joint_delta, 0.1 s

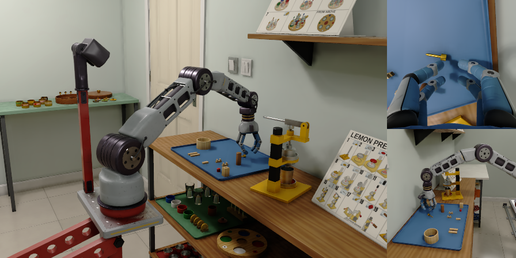R joints -16 54 60 -4 62 37, 1017 194 871, 7 -5 -100, 94 -32 8, 26, tips 18 -21 147, 18 21 147, -18 20 147, -18 -21 147. Torso joints 346. Base. Camera -99 -1177 1449, 49 83 -26, 87 -50 1

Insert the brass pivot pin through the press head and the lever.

R496490520487480682499t500500500i500500500m500500500r500500500 B500500500
